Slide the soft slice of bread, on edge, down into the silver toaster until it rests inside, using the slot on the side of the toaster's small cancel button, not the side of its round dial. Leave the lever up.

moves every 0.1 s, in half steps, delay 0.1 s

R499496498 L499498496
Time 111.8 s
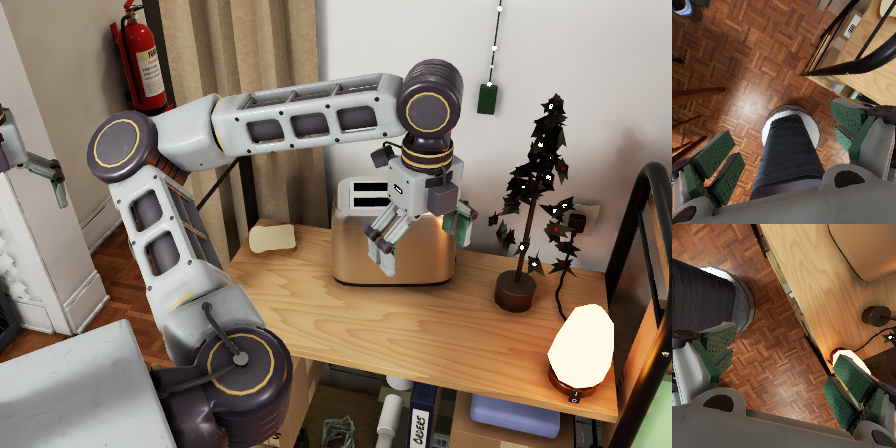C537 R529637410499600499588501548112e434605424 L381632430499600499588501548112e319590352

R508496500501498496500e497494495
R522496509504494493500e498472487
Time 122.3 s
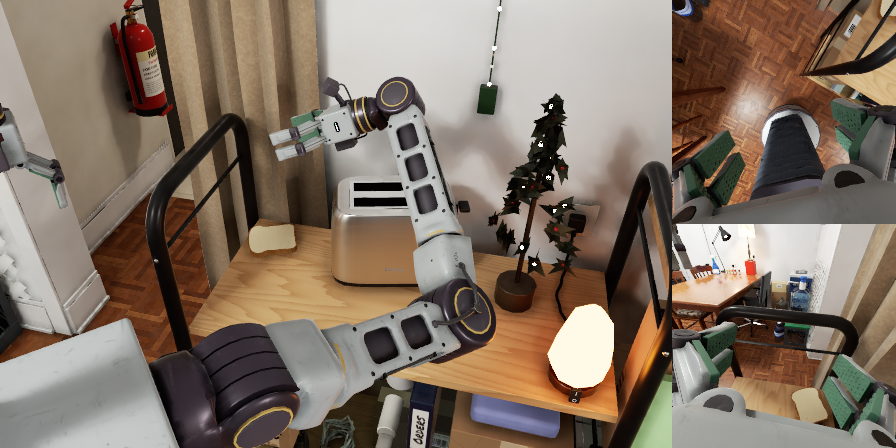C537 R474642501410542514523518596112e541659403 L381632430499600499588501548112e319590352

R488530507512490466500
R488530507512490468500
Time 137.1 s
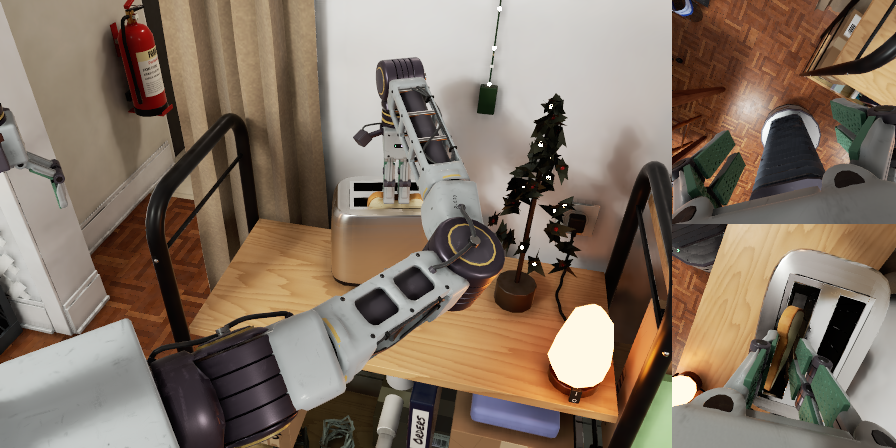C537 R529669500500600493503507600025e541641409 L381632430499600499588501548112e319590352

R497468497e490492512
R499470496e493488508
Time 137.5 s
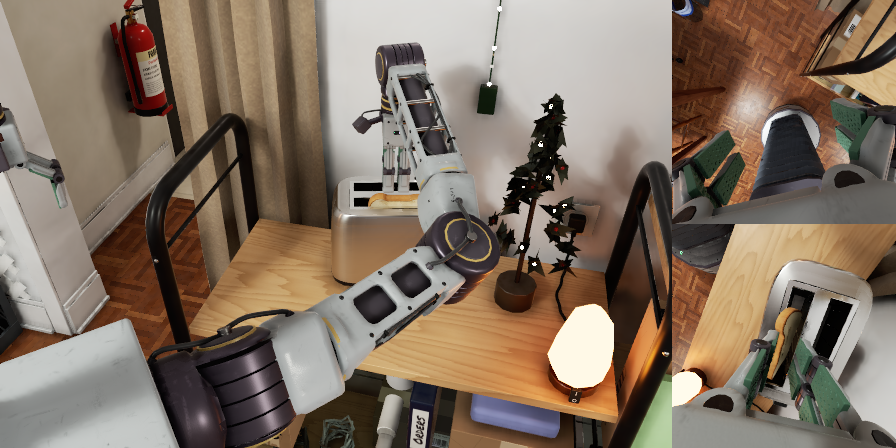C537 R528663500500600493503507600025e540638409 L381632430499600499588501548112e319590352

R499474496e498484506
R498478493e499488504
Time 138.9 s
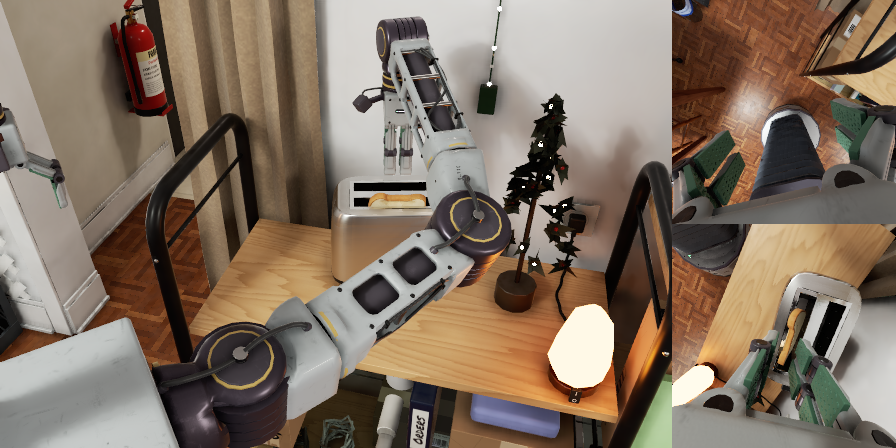C537 R529651496500600493503507600025e543628406 L381632430499600499588501548112e319589351

R497486489e499490496
R500488487e499486496
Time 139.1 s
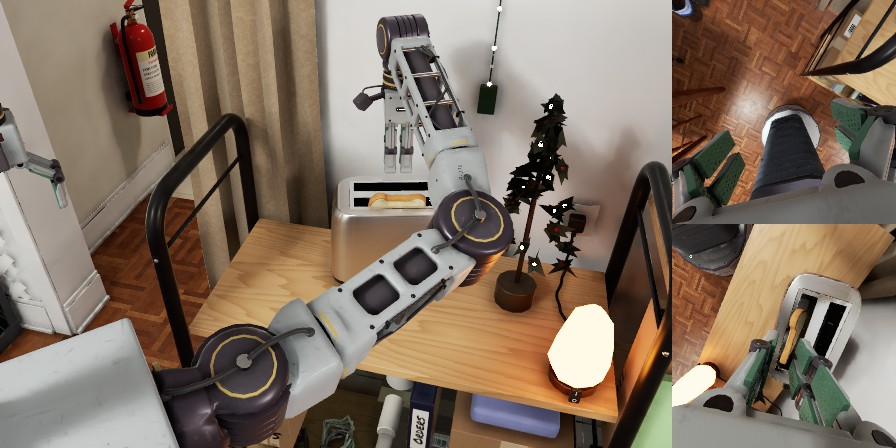C537 R528650495500600493503507600025e543628406 L381632430499600499588501548112e319589351

R501490490
hold
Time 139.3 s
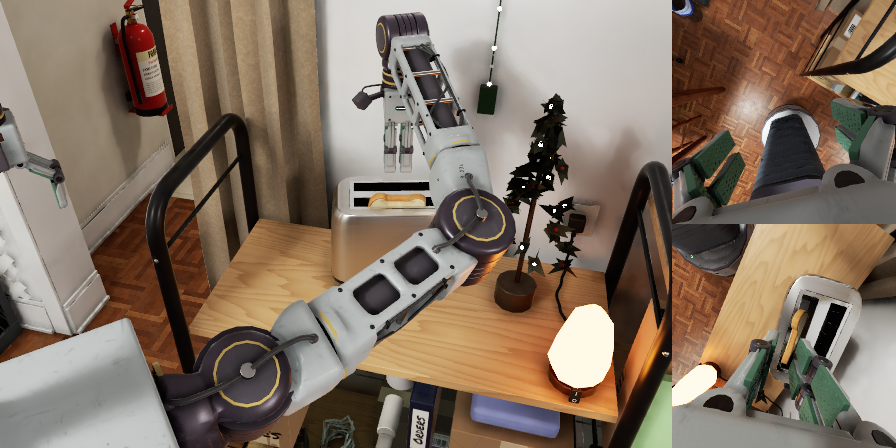C537 R528649494500600493503507600025e544627405 L381632430499600499588501548112e319590351

hold
hold
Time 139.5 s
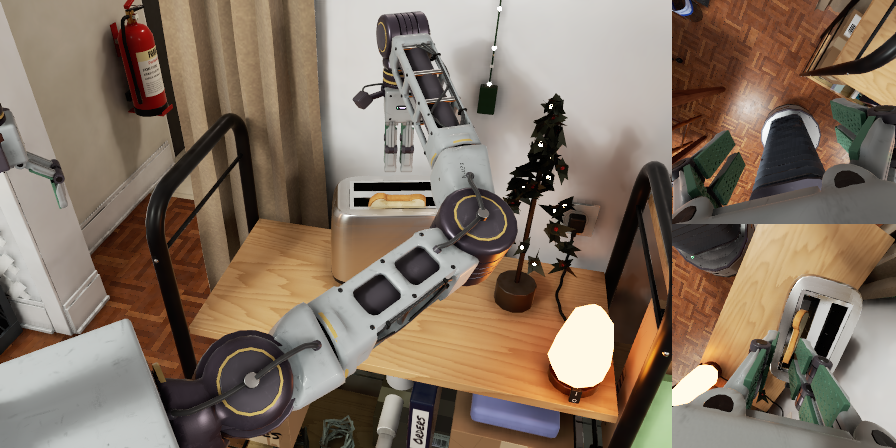C537 R528649494500600493503507600025e544627405 L381632430499600499588501548112e319589351

R499494483508500500506
R498492464515500500517
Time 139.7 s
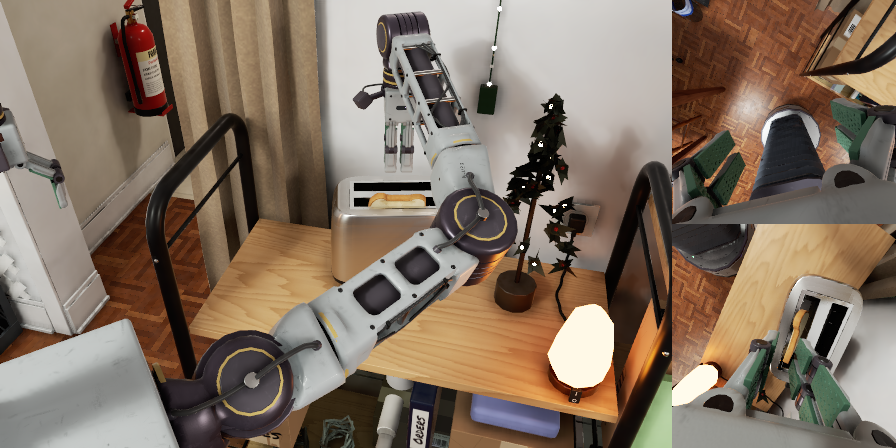C537 R528649494500600493503507600025e545628403 L381632430499600499588501548112e319589351

R500490446521500500500
R498490437527500500514
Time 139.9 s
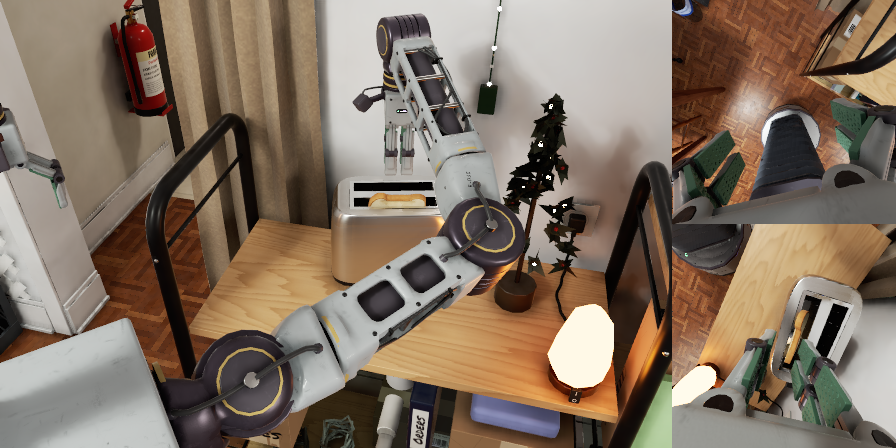C537 R528648488500600502503498600042e549633398 L381632430499600499588501548112e319589351

R498490430529500501500
R496490430529500501509
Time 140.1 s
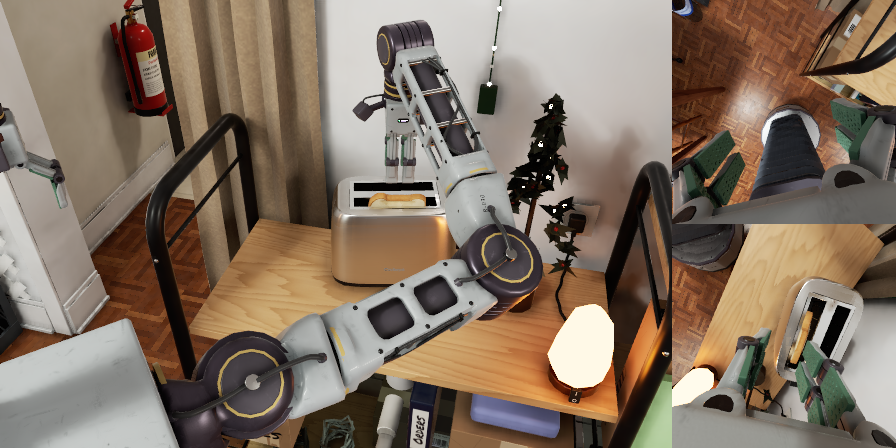C537 R528648483501599511503489599054e553640389 L381632430499600499588501548112e319589351

R498490439525500499500e525544432
R498490451519498500500e519524443
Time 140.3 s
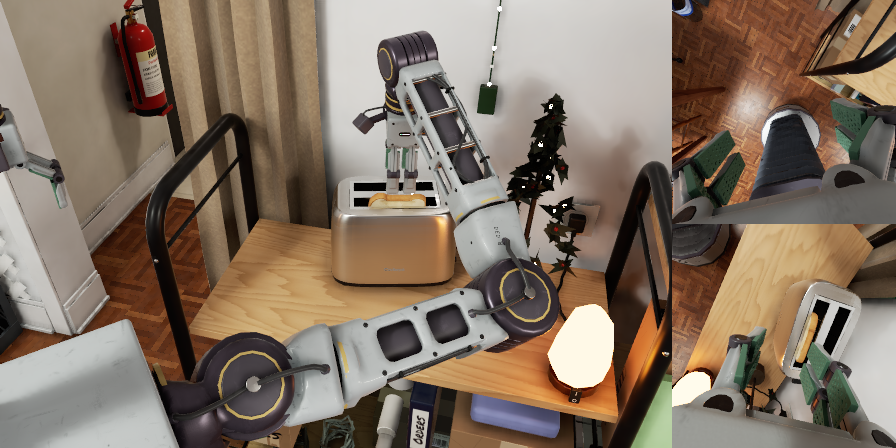C537 R528647476501598522503478598060e556646382 L381632430499600499588501548112e319590352

R499494470510498501500
hold
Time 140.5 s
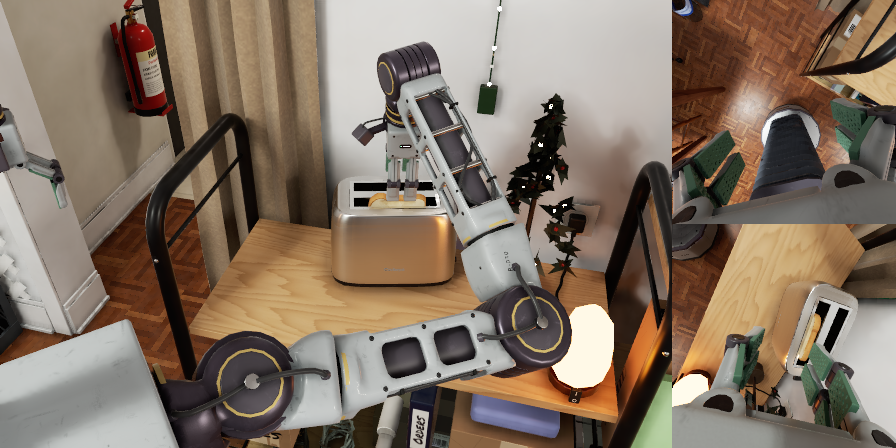C537 R528646471501596528502472596060e558647377 L381632430499600499588501548112e319590352

hold
hold
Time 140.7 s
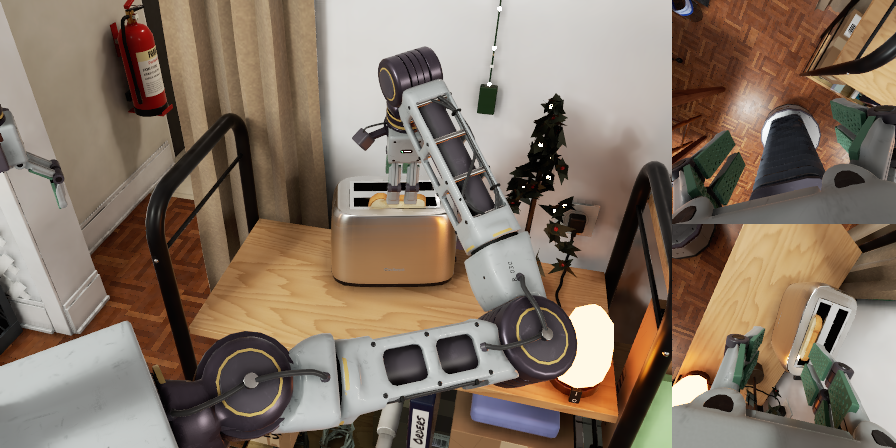C537 R528647471501596528502472596060e558647377 L381632430499600499588501548112e320590352

hold
hold
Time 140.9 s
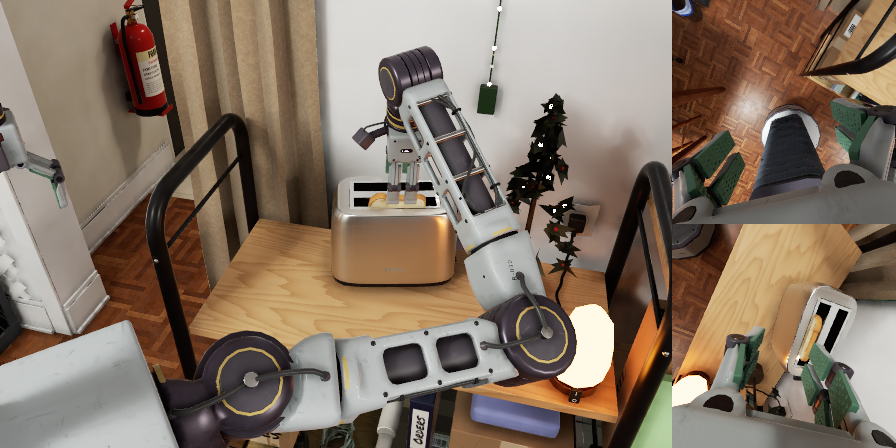C537 R528647471501596528502472596060e558647377 L381632430499600499588501548112e320590352

hold
hold
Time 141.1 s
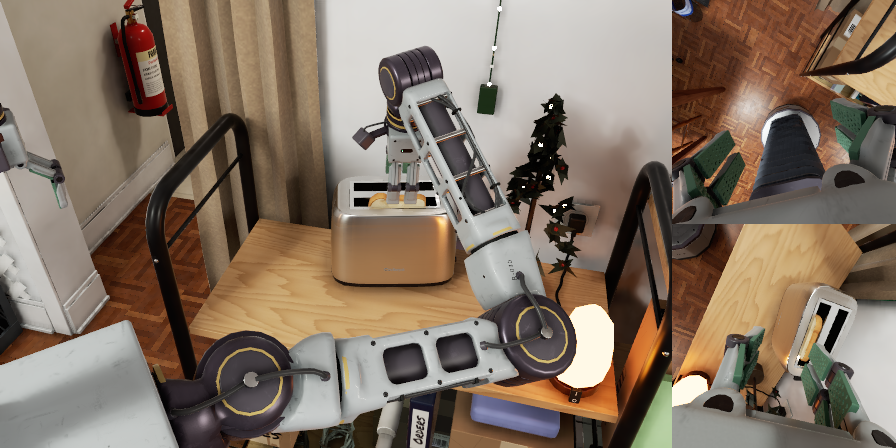C537 R528647471501596528502472596060e558647377 L381632430499600499588501548112e319590352

hold
hold
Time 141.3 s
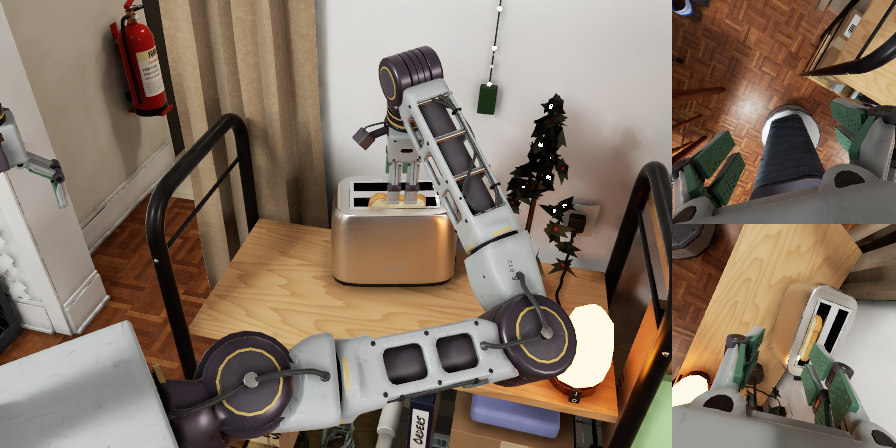C537 R528647471501596528502472596060e558647377 L381632430499600499588501548112e319590352

hold
hold
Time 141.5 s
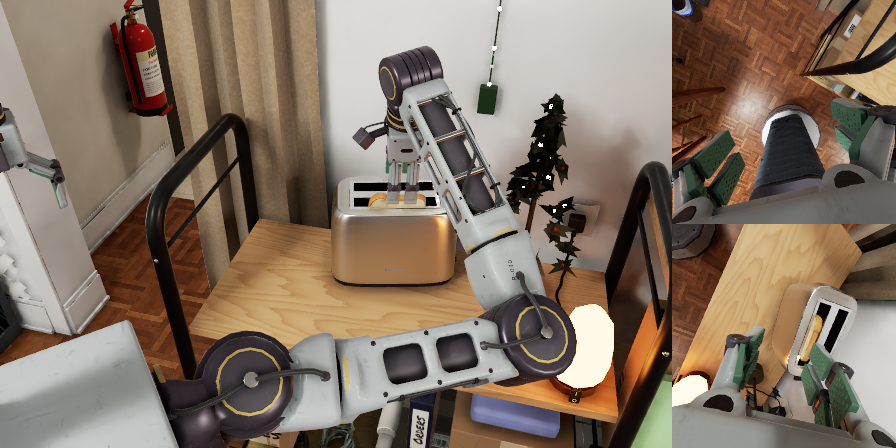C537 R528647471501596528502472596060e558647377 L381632430499600499588501548112e319590352

hold
hold
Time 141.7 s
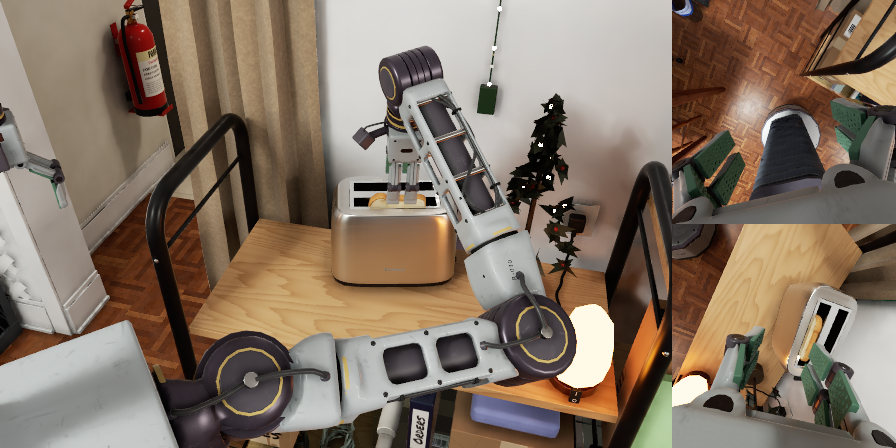C537 R528647471501596528502472596060e558647377 L381632430499600499588501548112e319590352

done
